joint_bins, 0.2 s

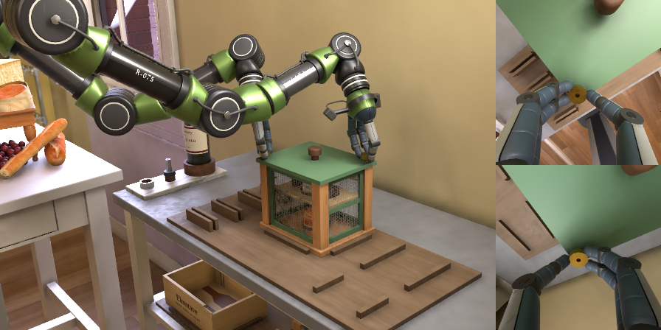R joints 4 49 59 -43 -108 -84, 734 -338 219, 14 -5 -99, 34 94 0, 20, tips 0 -20 144, 12 17 146, -12 16 145. L joints -31 39 77 43 -108 97, 575 -156 219, 12 -8 -99, -61 -79 -1, 19, tips 0 19 145, 12 -17 147, -12 -18 146. Torso joints 709. Base. Camera -236 -1291 688, 52 78 -34, 82 -57 -6

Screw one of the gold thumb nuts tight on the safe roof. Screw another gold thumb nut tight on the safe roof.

132 110 163 145 168 54 45 128 125 129 128 132 128 128 132 128 124 117 148 109 160 181 47 128 132 129 128 124 129 128 124 129 128 128 128 128
